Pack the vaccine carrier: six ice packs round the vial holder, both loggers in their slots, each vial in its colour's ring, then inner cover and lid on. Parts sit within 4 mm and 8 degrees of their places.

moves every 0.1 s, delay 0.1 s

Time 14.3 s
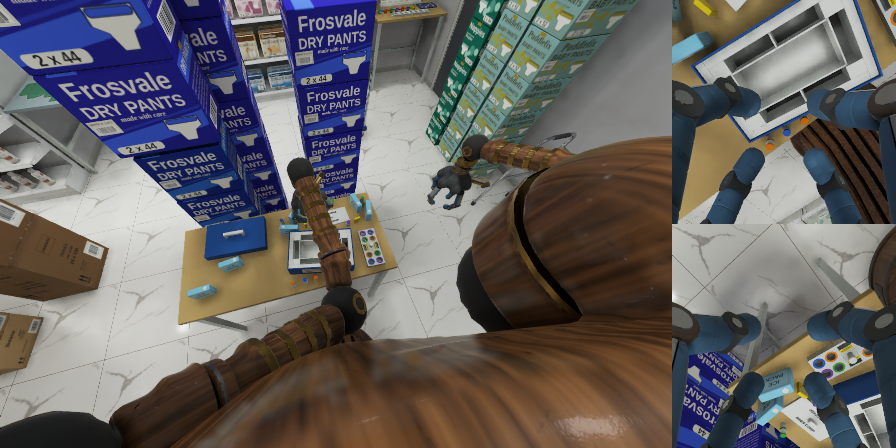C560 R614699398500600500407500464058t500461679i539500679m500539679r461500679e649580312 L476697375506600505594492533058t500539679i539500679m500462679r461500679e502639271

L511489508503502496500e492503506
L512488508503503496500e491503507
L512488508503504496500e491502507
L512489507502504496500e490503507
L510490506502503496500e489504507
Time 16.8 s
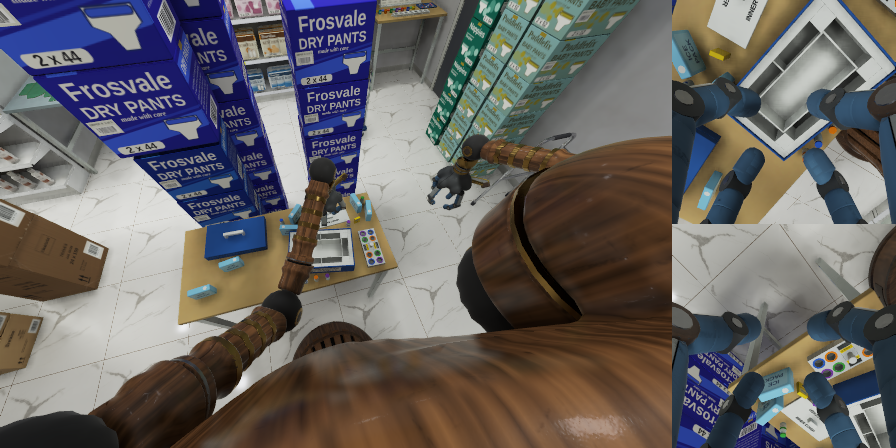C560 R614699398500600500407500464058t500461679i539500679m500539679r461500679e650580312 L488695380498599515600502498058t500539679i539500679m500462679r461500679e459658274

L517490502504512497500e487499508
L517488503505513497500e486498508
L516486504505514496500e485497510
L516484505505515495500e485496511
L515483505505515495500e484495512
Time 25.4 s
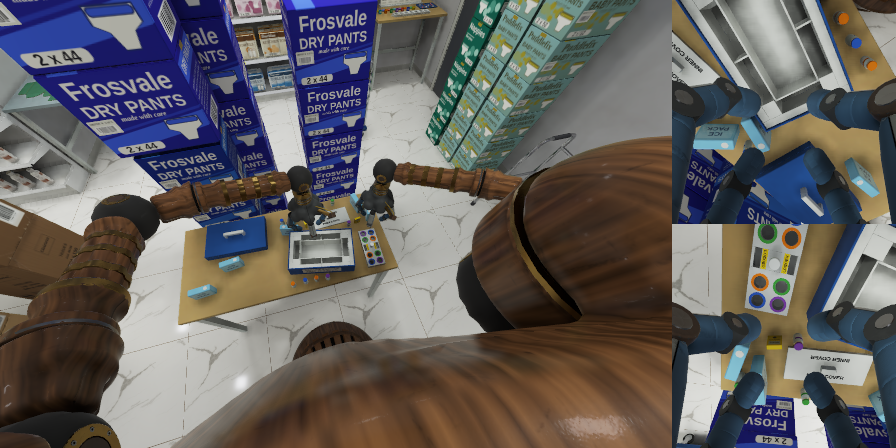C560 R540711384500600500407500536058t500461679i539500679m500539679r461500679e626609333 L470701366500600500536500407058t500539679i539500679m500462679r461500679e385603312

hold
Re499504503 Le501504502
R499498498e499507503 Le500506502
Re499507503 Le500506502
Re499506504 Le500505502
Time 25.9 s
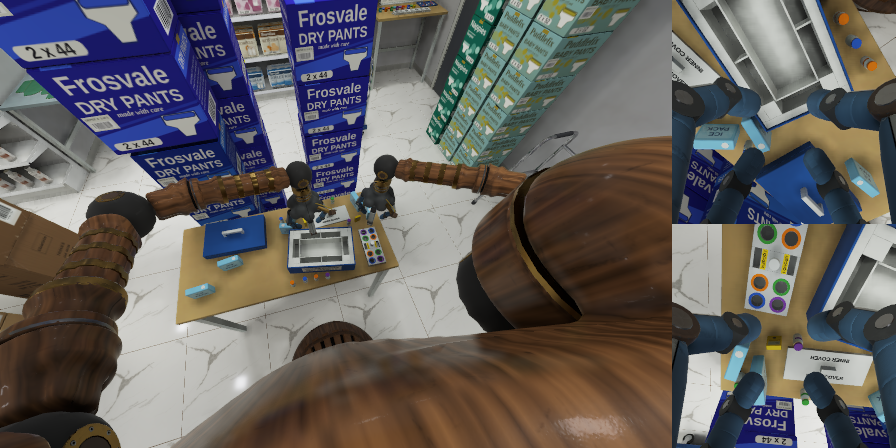C560 R540705384500600500407500536058t500461679i539500679m500539679r461500679e627606333 L471696366500600500536500407058t500539679i539500679m500462679r461500679e384600312

Re500507504 Le500507503
Re500507504 Le500507503
Re500508504 Le500507502
Re500509504 L499499498500499500500e500508502
Re500509504 L499499498e500509503
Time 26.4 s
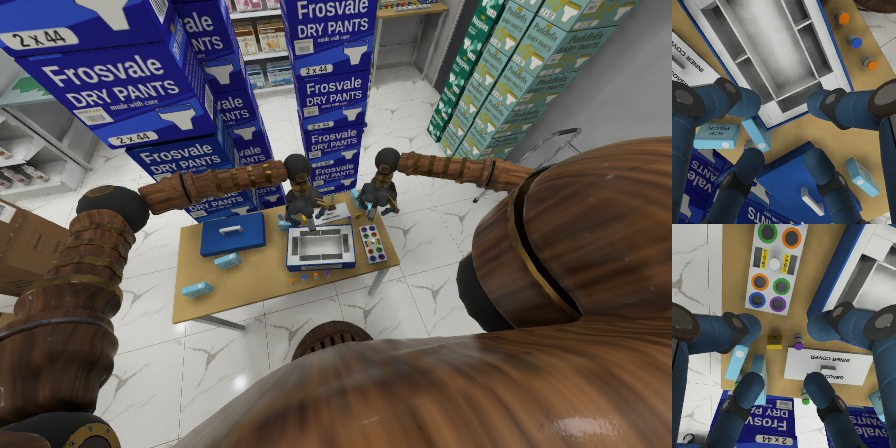C560 R540698384500600500407500536058t500461679i539500679m500539679r461500679e628602334 L471689366500600500536500407058t500539679i539500679m500462679r461500679e383596313

Re500509504 Le500509503
Re500510504 Le500510503
Re500511504 Le500510503
Re500511504 Le500510503
Re500510504 Le500510503
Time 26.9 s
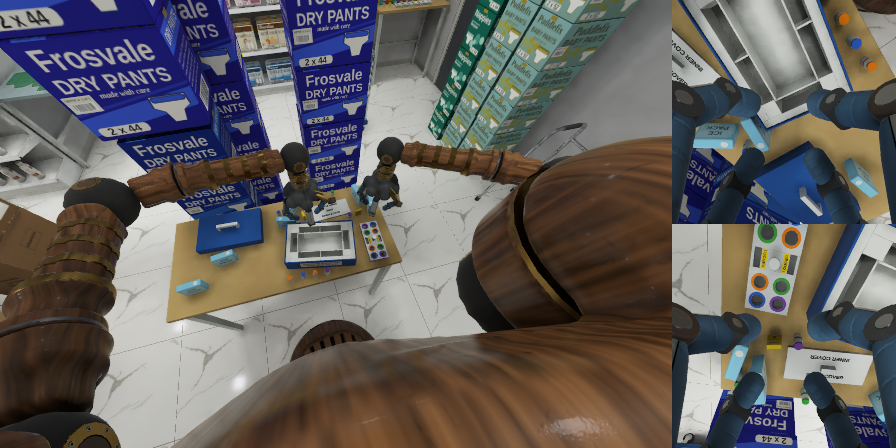C560 R540688384500600500407500536058t500461679i539500679m500539679r461500679e630597335 L470679366500600500536500407058t500539679i539500679m500462679r461500679e382591314

Re500510505 Le500510503
Re500511505 Le500511503
Re500511504 Le500511503
Re500511504 Le500511503
Re499511504 Le501511503
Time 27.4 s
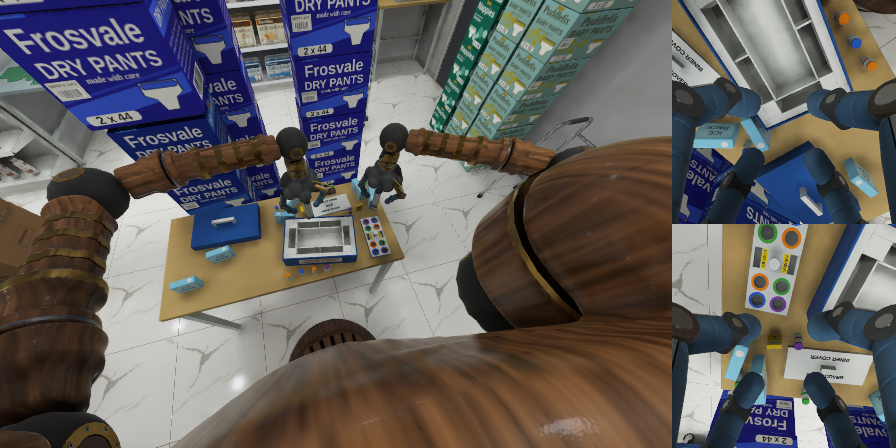C560 R540676384500600500407500536058t500461679i539500679m500539679r461500679e632591336 L470667366500600500536500407058t500539679i539500679m500462679r461500679e380585314

Re499511504 Le501510503
Re499510504 Le501510503
Re499510504 Le501511503
Re499510504 Le501510503
Re499511504 Le501510503
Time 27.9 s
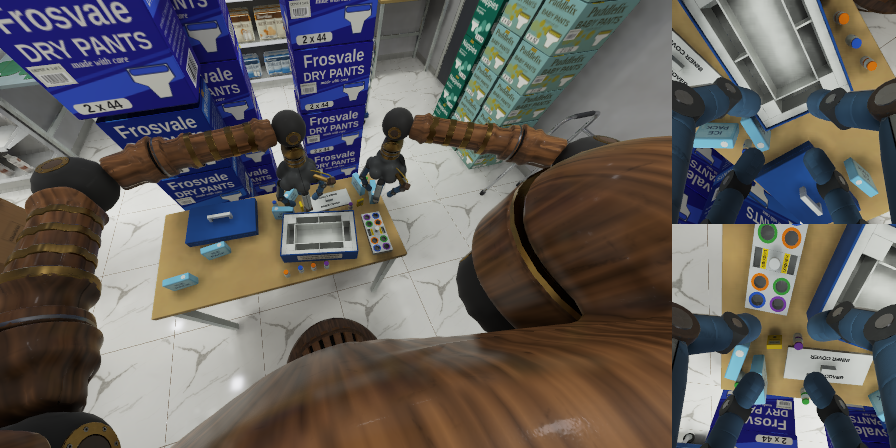C560 R540665384500600501407500536058t500461679i539500679m500539679r461500679e633585337 L470656366500600500536500407058t500539679i539500679m500462679r461500679e379579315

Re499511504 Le501511502
Re499510504 Le501511502
Re499510504 Le502510502
Re498511504 Le502510502
Re498510504 Le502510502
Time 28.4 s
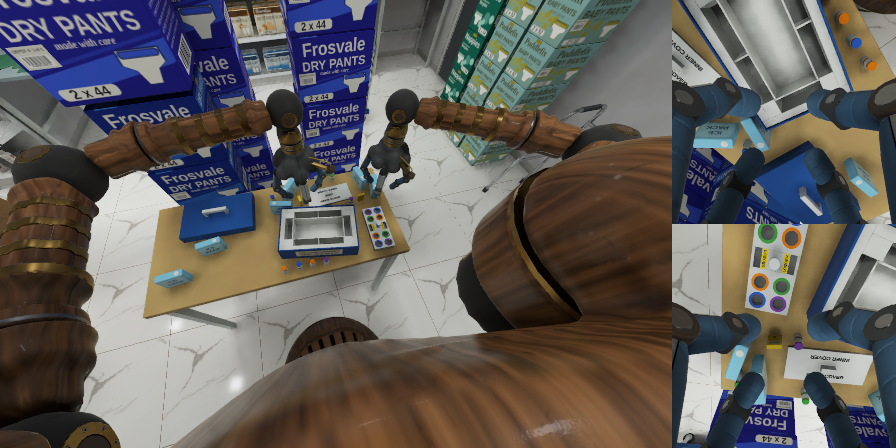C560 R540654384500600500407500536058t500461679i539500679m500539679r461500679e634579338 L470644367500600500536500407058t500539679i539500679m500462679r461500679e379573316

Re498509504 Le502510502
Re498509504 Le502510502
Re498510504 Le502510502
Re498511504 Le502510502
Re498511504 Le502511502
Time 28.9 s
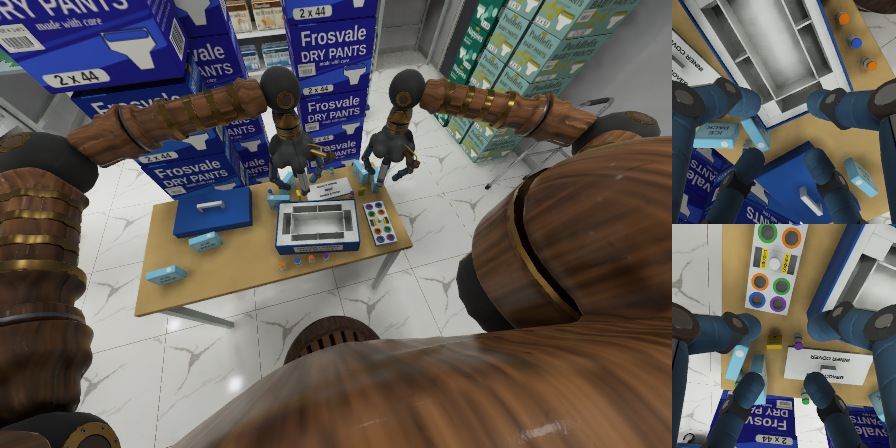C560 R540641384500600500407500536058t500461679i539500679m500539679r461500679e634572339 L470632367500600500536500407058t500539679i539500679m500462679r461500679e379567317

Re498510504 Le503511502
Re498509503 Le503509502
Re498508503 Le502508502
hold
Re497507503 Le502507501
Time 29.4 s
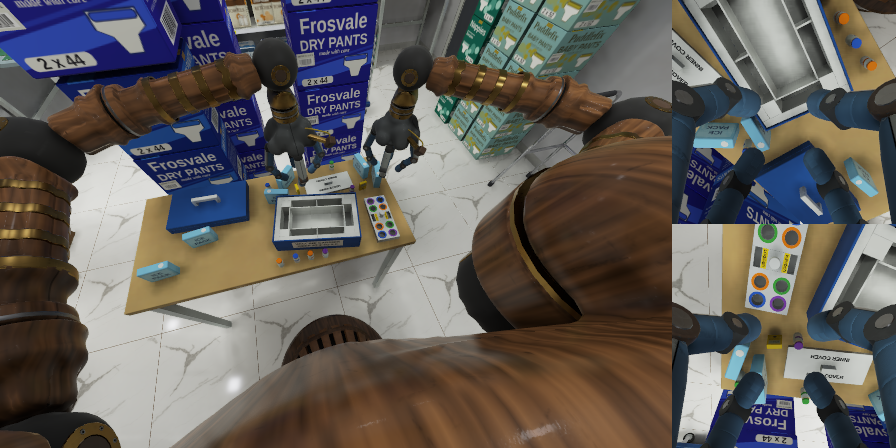C560 R540632384500600500407500536058t500461679i539500679m500539679r461500679e634566339 L470622367500600500536500407058t500539679i539500679m500462679r461500679e379561317

R500500499e497508503 Le503508502
Re498508503 Le502508502
Re497506503 L499500499e502505501
Le502505501
hold
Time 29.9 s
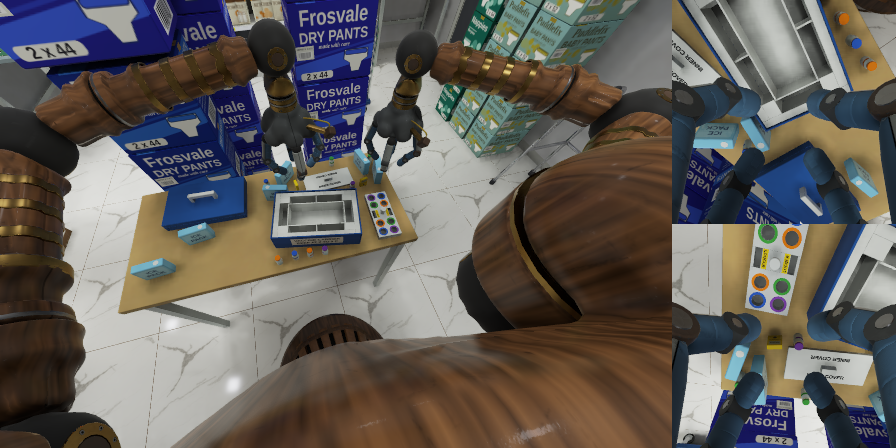C560 R540626384500600500407500536058t500461679i539500679m500539679r461500679e634563339 L470616367500600500536500407058t500539679i539500679m500462679r461500679e379558317

L500500498
R499500498e497504503 Le503505502
hold
Re498502503 Le502502501
hold
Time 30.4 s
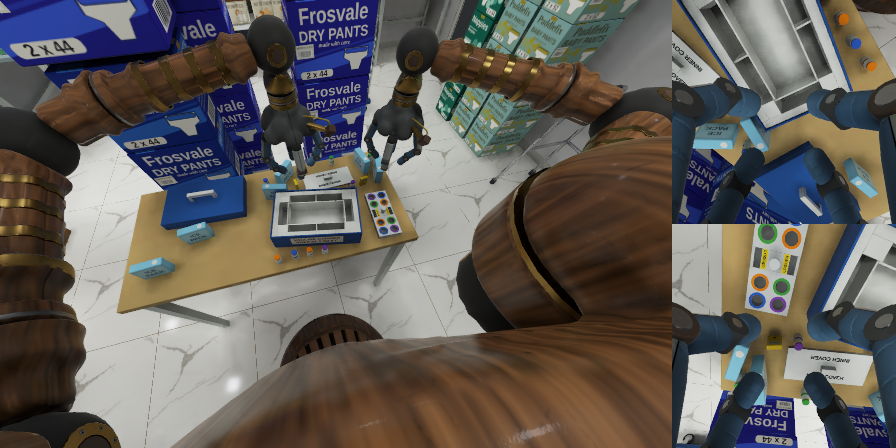C560 R540625384500600500407500536058t500461679i539500679m500539679r461500679e634563340 L471615367500600500536500407058t500539679i539500679m500462679r461500679e379558317

L499499498
hold
hold
hold
R499501499 L499502499
R499506499e498509503 L499507499e501508501
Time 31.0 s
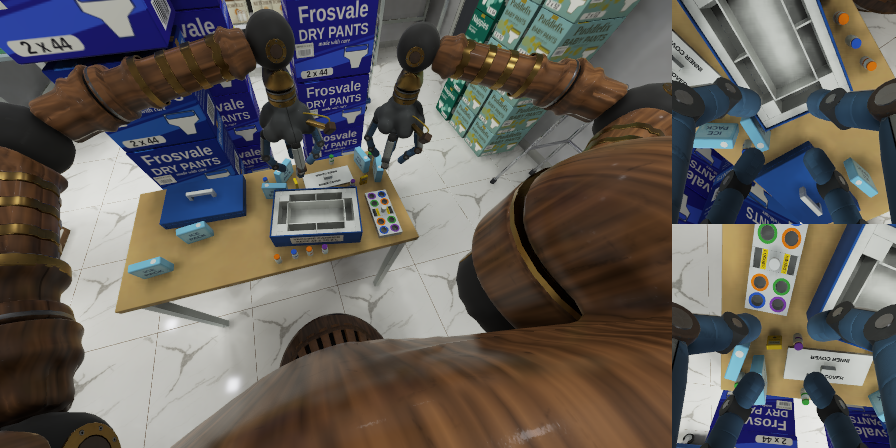C560 R540623384500600500407500536058t500461679i539500679m500539679r461500679e634562340 L470614367500600500536500407058t500539679i539500679m500462679r461500679e379556317

R500513498e498516502 L499513498e502516501
R500520498e498521502 L500519498e502522501
R499524499e498525502 L500524499e502525501
R499527499e498528502 L499527499e501527501
R500522498e498523502 L499523498e501524501
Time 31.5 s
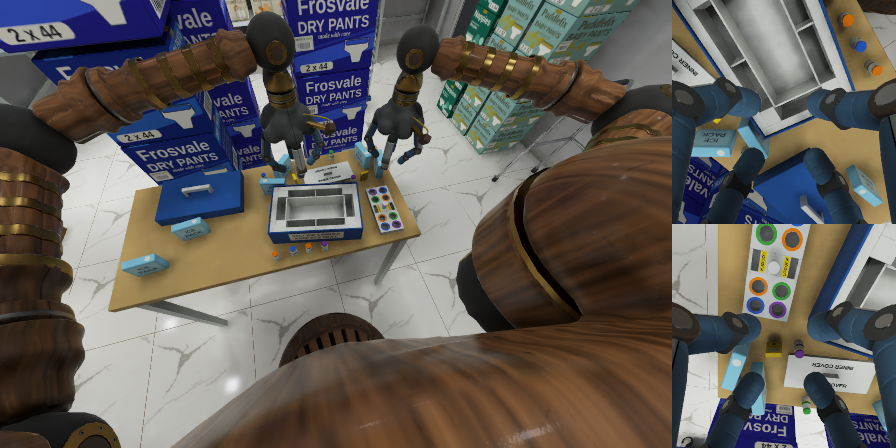C560 R540625384500600500407500536058t500461679i539500679m500539679r461500679e634565340 L470615367500600500536500407058t500539679i539500679m500462679r461500679e379559317

R500519498e498521502 L499520498e501521501
R499518498e498520502 L499517498e502520501
R499519498e498521502 L500518499e502521501
R500521499e498523502 L500521499e502523501
R500521499e498523502 L499522499e501523501
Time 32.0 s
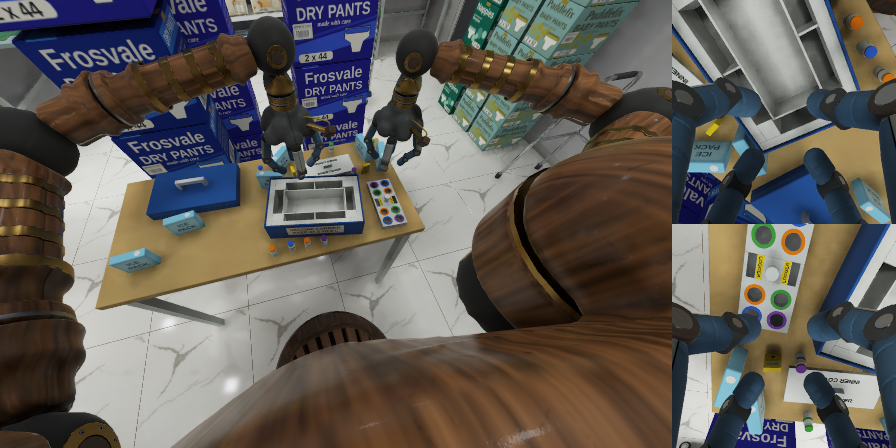C560 R540626384500600500407500536058t500461679i539500679m500539679r461500679e634563340 L470616367500600500536500407058t500539679i539500679m500462679r461500679e379558318

R499517499e498520502 L499518499e501519500
R499516498e498519503 L499517498e502519501
R499515498e498519502 L499515498e502520501
R500510499e498514502 L500510498e502515501
R500503499e498506503 L500503499e501507501
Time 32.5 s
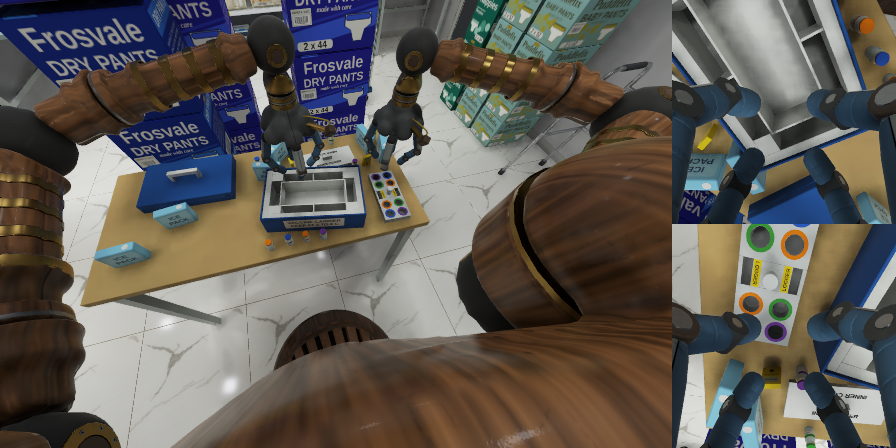C560 R540624384500600500407500536058t500461679i539500679m500539679r461500679e634563340 L470615367500600500536500407058t500539679i539500679m500462679r461500679e379558317

hold
hold
hold
hold
R500500507500502500500 L492500504
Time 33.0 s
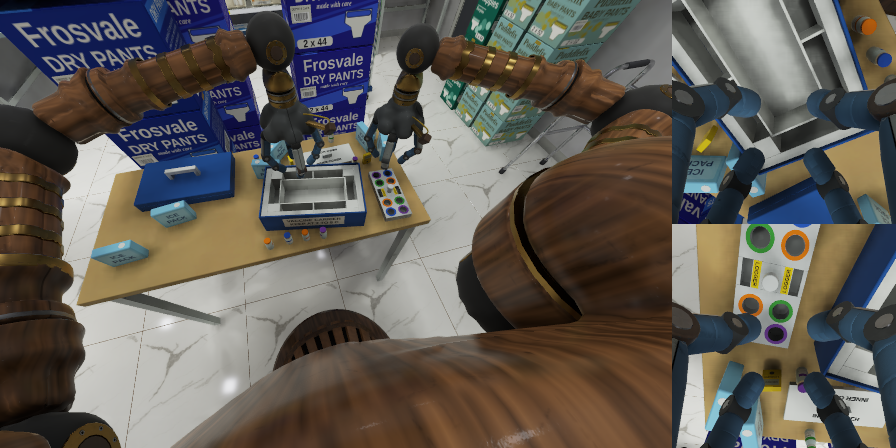C560 R540624384500600500407500536058t500461679i539500679m500539679r461500679e634563340 L470614367500600500536500407058t500539679i539500679m500462679r461500679e379557318

R502501516500504500500 L483501510
R503503528500506500500 L473503517
R504505537500507500500 L466505522e489504493
R505506542500509500500 L466506522e491502494
R505505544501510499500e484500516 L471507518e491503494
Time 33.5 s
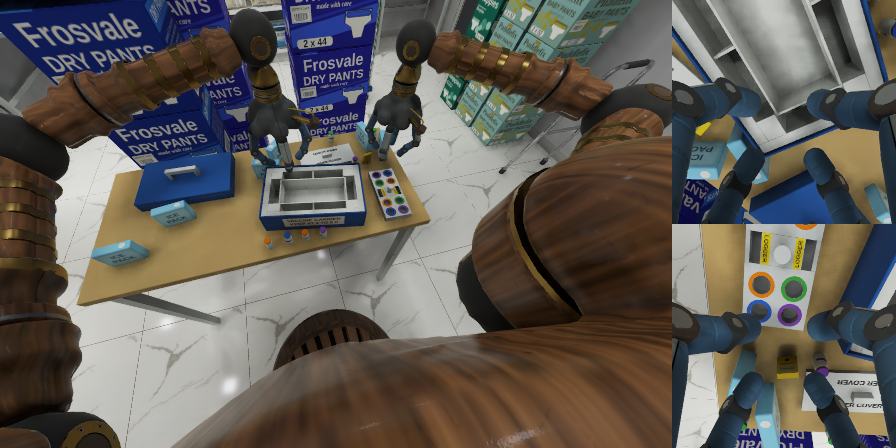C560 R541626397500600499410500544058t500461679i539500679m500539679r461500679e631564343 L460616375500600500536500407058t500539679i539500679m500462679r461500679e375559315

R506505545501510499500e483499516 L481508511
R506505544501510500500e482501516 L490508505
R505507543501510500500e481504516 L496506501
R505507543502509500500e479504517
R504507537502508500500e479505516
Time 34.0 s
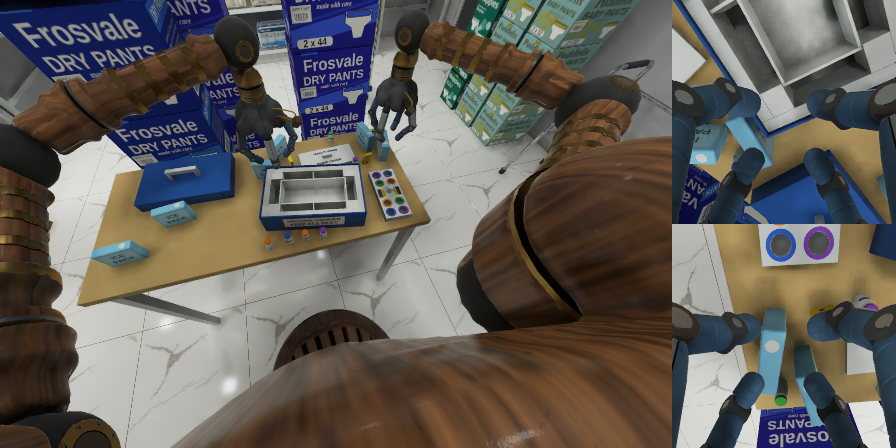C560 R545630422500600498420501560058t500461679i539500679m500539679r461500679e622564352 L450620381500600500536500407058t500539679i539500679m500462679r461500679e372561312

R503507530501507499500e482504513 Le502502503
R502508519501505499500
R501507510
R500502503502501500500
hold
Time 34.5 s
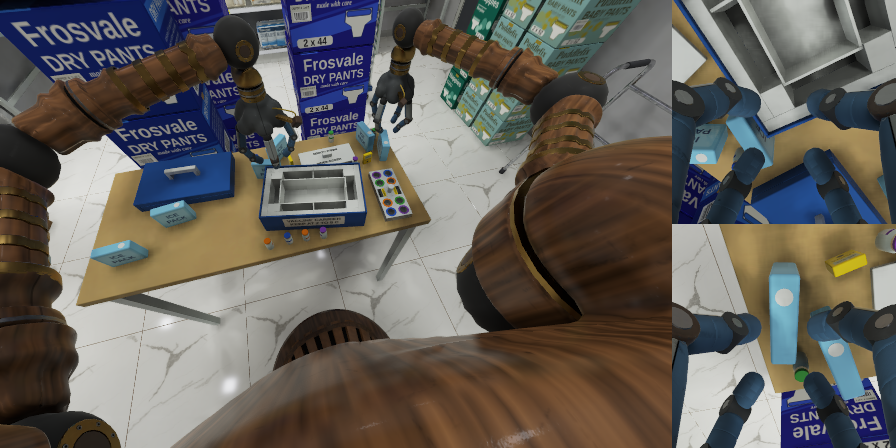C560 R547634437500600498427501568058t500461679i539500679m500539679r461500679e614566357 L450620381500600500536500407058t500539679i539500679m500462679r461500679e372561312

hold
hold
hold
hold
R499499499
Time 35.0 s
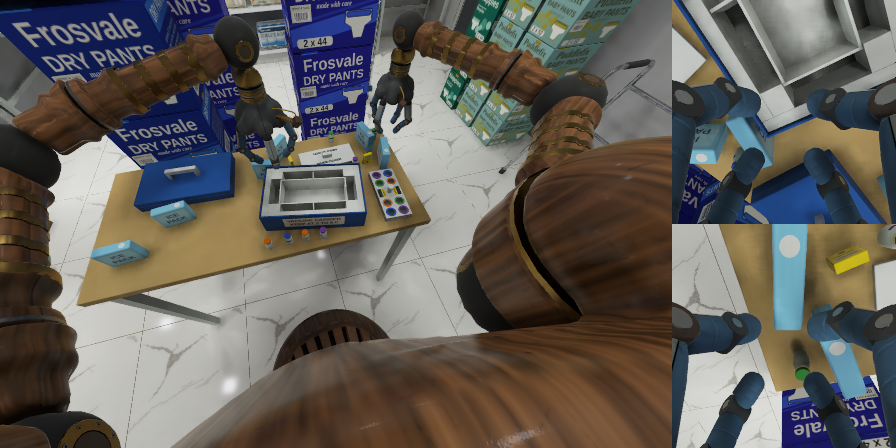C560 R546634437500600500427500569058t500461679i539500679m500539679r461500679e614566357 L450620381500600500536500407058t500539679i539500679m500462679r461500679e372561312

hold
R499498499
hold
L499499499
hold
R499498494
R499496486
R499494477500501500500
R498494471e512499491
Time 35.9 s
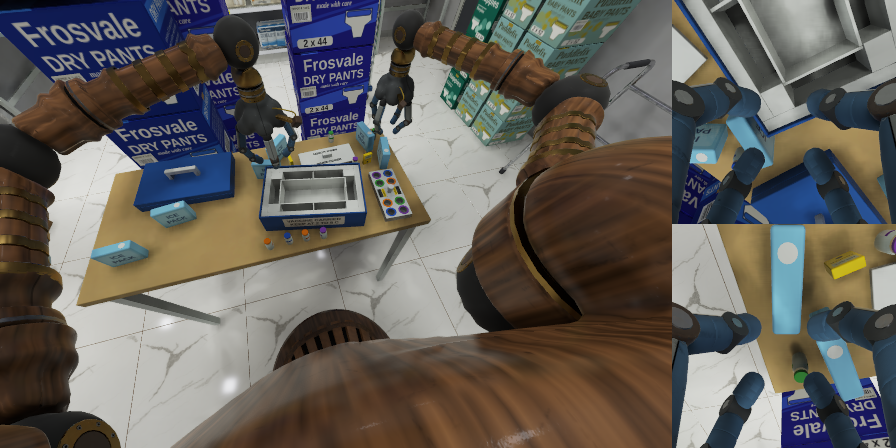C560 R546634434500600500427500569058t500461679i539500679m500539679r461500679e616566356 L450620381500600500536500407058t500539679i539500679m500462679r461500679e372561312

R498497474e509500493
R499503483e506504495
R499505491
R499502496
hold
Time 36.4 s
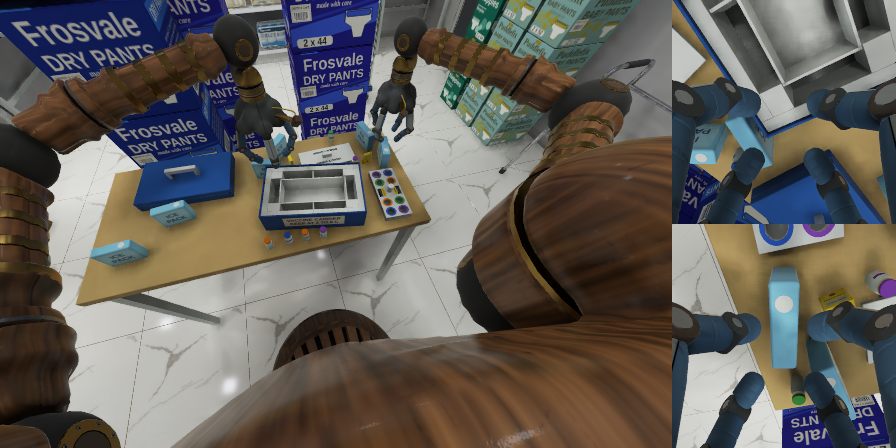C560 R546633424500600500428500569058t500461679i539500679m500539679r461500679e622566352 L450619381500600500536500407058t500539679i539500679m500462679r461500679e372560312

hold
hold
R500499499
hold
R500499499
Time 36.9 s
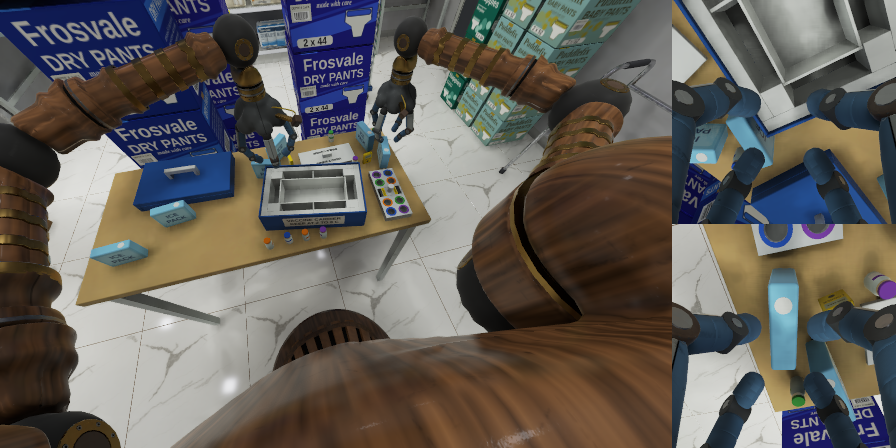C560 R546634424500600500428500569058t500461679i539500679m500539679r461500679e622566352 L450620381500600500536500407058t500539679i539500679m500462679r461500679e372560312

R500499499
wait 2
R500508499
R500517498
R500522498
R499523499
